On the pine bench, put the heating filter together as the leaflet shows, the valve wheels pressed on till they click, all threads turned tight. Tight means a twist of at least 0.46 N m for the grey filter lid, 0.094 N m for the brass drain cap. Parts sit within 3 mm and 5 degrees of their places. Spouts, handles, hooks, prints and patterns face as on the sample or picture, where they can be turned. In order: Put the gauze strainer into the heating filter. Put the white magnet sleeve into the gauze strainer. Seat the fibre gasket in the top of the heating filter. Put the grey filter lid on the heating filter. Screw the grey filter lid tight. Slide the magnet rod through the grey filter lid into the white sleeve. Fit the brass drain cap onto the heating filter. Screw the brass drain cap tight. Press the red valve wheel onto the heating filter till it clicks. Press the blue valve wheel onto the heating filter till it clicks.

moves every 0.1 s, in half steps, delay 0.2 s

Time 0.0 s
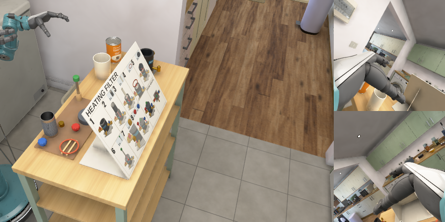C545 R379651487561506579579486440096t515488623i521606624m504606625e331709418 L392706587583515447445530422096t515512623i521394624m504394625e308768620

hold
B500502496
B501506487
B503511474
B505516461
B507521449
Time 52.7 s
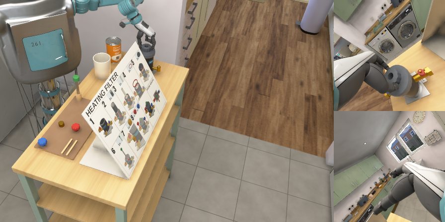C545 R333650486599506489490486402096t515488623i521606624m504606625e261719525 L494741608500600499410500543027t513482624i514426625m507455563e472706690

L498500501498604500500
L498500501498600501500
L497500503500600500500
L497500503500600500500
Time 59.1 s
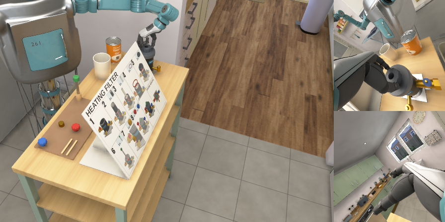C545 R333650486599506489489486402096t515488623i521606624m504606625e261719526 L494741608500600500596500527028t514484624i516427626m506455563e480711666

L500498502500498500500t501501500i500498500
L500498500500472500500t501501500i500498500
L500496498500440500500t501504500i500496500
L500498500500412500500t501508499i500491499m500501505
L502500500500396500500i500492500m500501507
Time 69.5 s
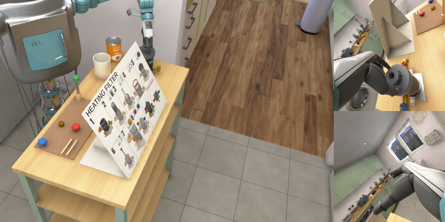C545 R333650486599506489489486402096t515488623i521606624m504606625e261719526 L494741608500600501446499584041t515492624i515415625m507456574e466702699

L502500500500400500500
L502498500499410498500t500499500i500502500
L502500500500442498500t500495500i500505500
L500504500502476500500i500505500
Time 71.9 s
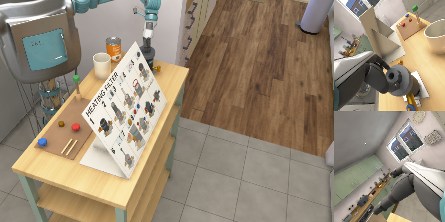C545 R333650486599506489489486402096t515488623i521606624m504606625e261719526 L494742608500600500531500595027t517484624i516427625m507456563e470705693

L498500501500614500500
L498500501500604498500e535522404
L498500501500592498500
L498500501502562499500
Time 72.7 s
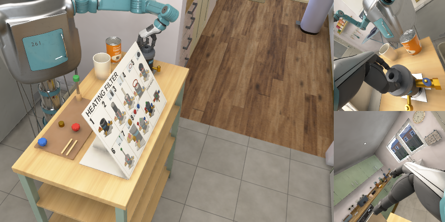C545 R333650486599506489489486402096t515488623i521606624m504606625e260719526 L494742608500600500596500526028t517484624i516427625m507455563e480713666

Lt500501500i500499500
L500498500500476500500t500501500i500499500
L500498500500442500500t500503500i500497500
L502498500500414500500t500508500i500490500m500500505
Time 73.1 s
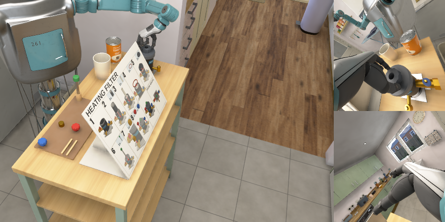C545 R333651486599506489489486402096t515488623i521606624m504606625e260719526 L494742608500600500592500538032t516487625i515424626m507456563e480712667

L502498500500398500500t499507500m500501507
L502498500498388500500t499503500i500494500m500501507
L502500499498386500500i500499500m499500506
L500500500498390500500t499498500
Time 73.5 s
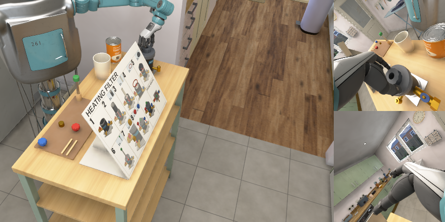C545 R333650486599506489490486402096t515488623i521606624m504606625e261719526 L494742608500600501551499586042t516493625i515415626m507457569e474708686

L500500500498394500500m500499503e462474555
L502500500498396500500
L502498499498400500500
L502500500498400500500
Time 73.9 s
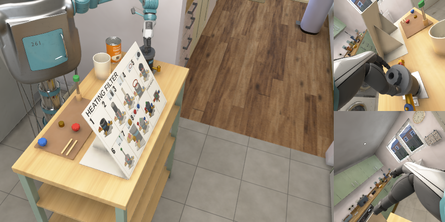C545 R333650486599506489489486402096t515488623i521606624m504606625e260719526 L494742608500600501466499594041t515492625i515415626m506456574e466702698

L502500500498396500500
L502498500498396500500
L502498500498402500500
L502500500500418500500t500498500i500503500
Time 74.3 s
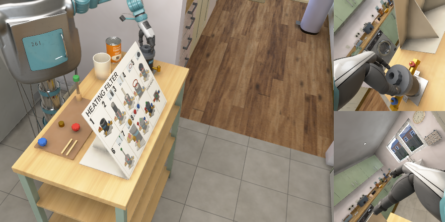C545 R333650486599506489489486402096t515488623i521606624m504606625e260719526 L495741608500600500411500546041t515492625i515415626m506456574e469704694

L502502500500452500500t500496500i500504500
L500504500i500504500
L500504502502498500500t500496500i500504500
Lt500497500i500505500
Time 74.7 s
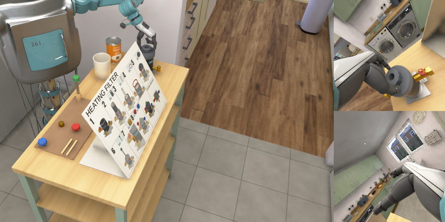C545 R333650486599506489489486402096t515488623i521606624m504606625e260719526 L495742608500600499402500518036t515488625i515419626m506456574e474708685

Lt500497500i500505500
L500500498t500501500i500505500
Li500505500
Li500506500
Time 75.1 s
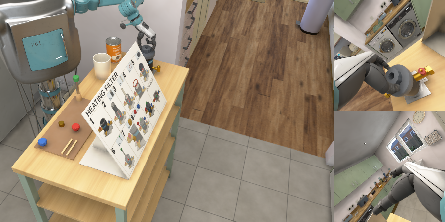C545 R333650486599506489489486402096t515488623i521606624m504606625e260719526 L495742608500600500402500519032t515487625i515424626m506456574e474709685

Lt501489499i501511498
Lt502473495i503525493m500500497
L498500500500508500500t503459488i505537485
L498500500500536500500t504459487i505538484m500500497
L499500498500568500500t505457486i506540482m500500497
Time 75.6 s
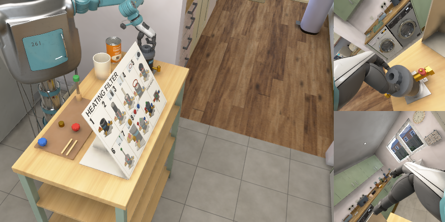C545 R333650486599506489489486402096t515488623i521606624m504606625e260719526 L495742608500600500403500524028t514485624i516428625m507456571e474708686

L499500498500592502500t505458486m500500497
L498500500500602502500m500500497
L498500500498602500500i507540483m500500497e473486535
L498500500498600500500
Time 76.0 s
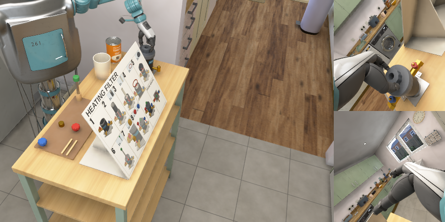C545 R333650486599506489489486402096t515488623i521606624m504606625e260719526 L495742608500600501439499579027t516484624i514428625m507456568e467701697

L498500500500600500500m500500497
L498500500500602500500
L498500500500606500500
L498500501500610500500t502459486m500499498
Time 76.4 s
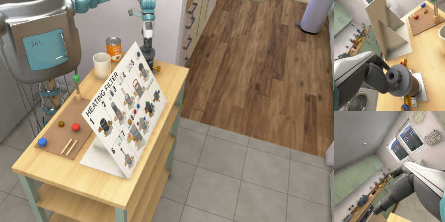C545 R333650486599506489489486402096t515488623i521606624m504606625e261719526 L494742608500600500498500600027t517484624i515428625m507456565e468703696

L498500501500614500500
L498500501500614500500
L497500503500608500500
L497500503500596498500
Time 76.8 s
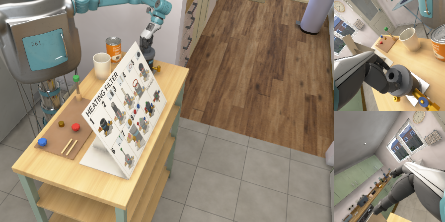C545 R333650486599506489489486402096t515488623i521606624m504606625e260719526 L494742608500600500572500570028t517484624i515427625m507455563e477710679

L500500502500568498500t501459486
L500500502502532500500
L500498502t500478496i503522494
Lt501500500i500501500
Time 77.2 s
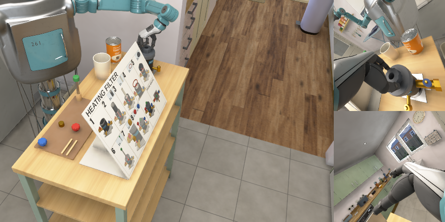C545 R333650486599506489489486402096t515488623i521606624m504606625e260719526 L493742608500600500596500527028t516484624i515427625m507455563e480713666

Lt501501500i500499500
Lt501501500i500499500
L500498500500482500500t500501500i500499500
L502496500500450500500t500502500i500498500
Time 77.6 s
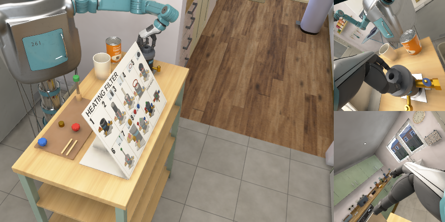C545 R333650486599506489489486402096t515488623i521606624m504606625e260719526 L493742608500600500596500528032t516487625i515425626m507455563e480713666

L502498500498420500500t500506500i500492500m500501504
L502498500498398500500t500507499i501489499m500502507
L500500500500388500500t499504500i500492500m500502508
L500500498500386500500t499501500i500497500m500500506
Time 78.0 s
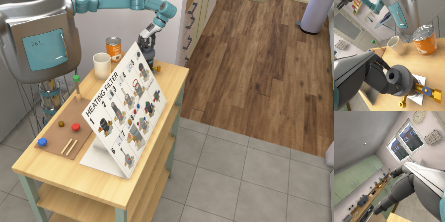C545 R333650486599506489490486402096t515488623i521606624m504606625e261719526 L494742608500600500570500571039t516491624i515418626m507456566e477711680

L502500499498390500500t499499500m500499504e455462578
L502500499498394500500m500499503
L502500500498396500500t500499500
L500500500498400500500
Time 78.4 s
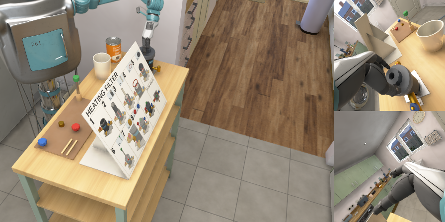C545 R333651486599506489490486402096t515488623i521606624m504606625e260719526 L494742608500600501497499600042t515492624i515414626m507456573e468703696

L500498500498400500500
L502500500498396500500
L504500501498394500500
L504498501498402500500
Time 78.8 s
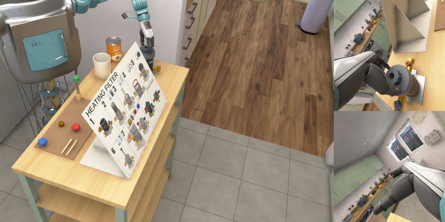C545 R333650486599506489489486402096t515488623i521606624m504606625e260719526 L494742608500600501423500564041t515492624i515414626m507456574e467701697

L502498500500414500500t500498500i500501500e546544429
L500502500500444500500t500495500i500504500
L500504500
Lt500496500i500504500
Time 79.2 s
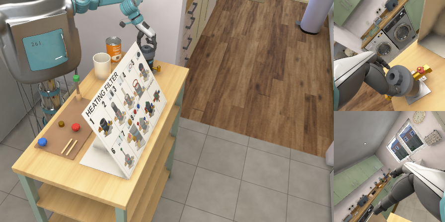C545 R333650486599506488489486402096t515488623i521606624m504606625e260719526 L495742608500600499402500520039t515490624i515416626m507456574e474708686

Lt500496500i500505500
L500502500i500505500
Lt500502500i501505500
Lt500502500i500506500
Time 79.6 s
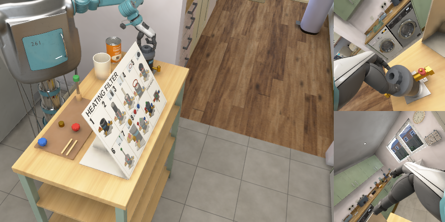C545 R333650486599506489489486402096t515488623i521606624m504606625e261719526 L495742608500600500402500518033t515487624i515421626m507456574e474709685

Li500505500
Lt500499500i500501500
L498500500500512500500t501485498i502513497m500500499
L498500500500528500500t502469494i504528492m500500497
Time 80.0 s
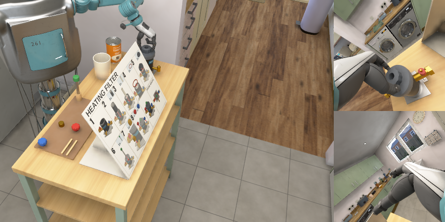C545 R333650486599506489489486402096t515488623i521606624m504606625e261719526 L495742608500600500402500519032t515488624i515425626m507456574e474709685

L500500500500544500500t503458487i505539484
L500500498500554500500t503460488i505538484m500500497
L499500498500560500500t503459487i504540483m500500497e474478541
L499500498500560500500m500500497
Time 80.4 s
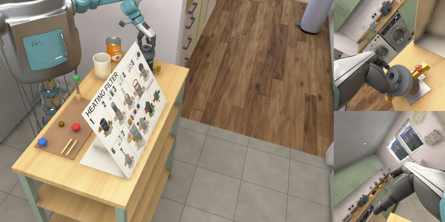C545 R333650486599506489489486402096t515488623i521606624m504606625e261719526 L495742608500600500411500546027t517484624i517428625m507456571e470704692

L499500496500562502500m500500497
L497500495498560501500t494460486m500500497
L499500498500480500500
Lt485461487m500500497
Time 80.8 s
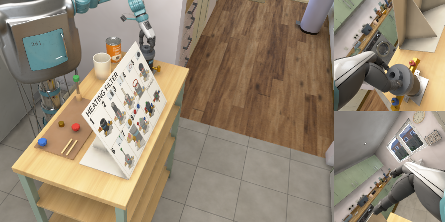C545 R333650487599506489490485402096t515488623i521606624m504606625e260719526 L496743609500600500436499577025t530482624i514428625m507456567e466701699

hold
L499500498
Lt492460486m500499498
L499500498498508500500
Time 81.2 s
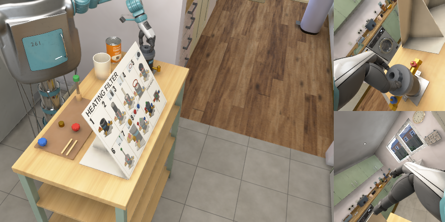C545 R333650486599506489489486402096t515488623i521606624m504606625e260719526 L495742609500600501423499564026t522483624i515428625m507456564e468702696

L497500495499522498500
L497502495498528500500t490460486i506541482
hold
hold
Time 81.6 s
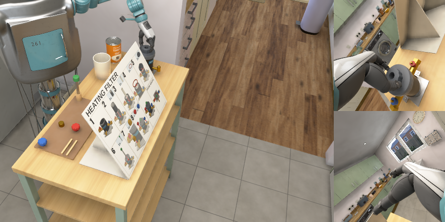C545 R333650486599506489489486402096t515488623i521606624m504606625e260719526 L495742608501600500430500571026t524483624i514428625m507455563e466701698

Lt486460486i507541482
hold
Lt492477495i504524493
L497500497t501498500i501503500
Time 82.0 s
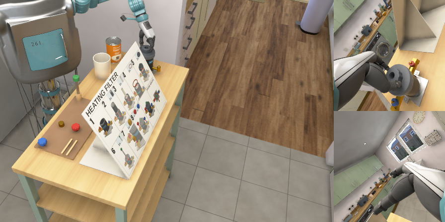C545 R333650486599506489489486402096t515488623i521606624m504606625e260719526 L495742608500600500431500572027t522483624i514428625m507455563e466701698

Lt502501500i500499500
Lt501501500i500499500
L497500497500504500500t500501500i500499500
Lt500502500i500498500
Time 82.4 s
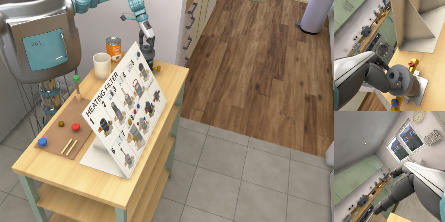C545 R333650486599506489489486402096t515488623i521606624m504606625e260719526 L495742608500600500432500574030t524486624i514425625m507455563e466701698

L500498500t497506500i501493500m500501504
L500490500t494508500i501488500m500502507
L493480494498500501500t493505500i501492500m500502507
L481470483494502507500t495502500m500500506
